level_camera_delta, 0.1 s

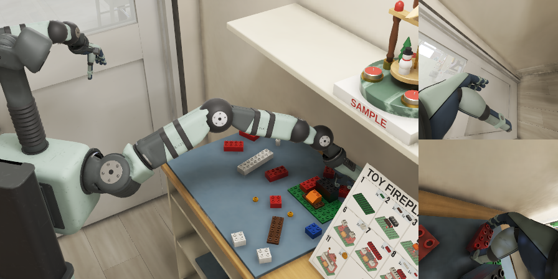R 354 1031 1087, 1 100 -1, 94 -1 -34, 59, tips 13 4 105, 20 76 106, 6 76 105, -9 34 54. L -417 829 1498, 0 100 0, -28 0 -96, 81, tips 13 10 103, 18 -89 104, 3 -89 105, -11 -90 102. Base. Camera 1063, -3 61 80, 100 5 0

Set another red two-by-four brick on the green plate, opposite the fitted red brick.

R501498500500500500484t501519499i499491500m500492499r500500498 L500500500 B500500500
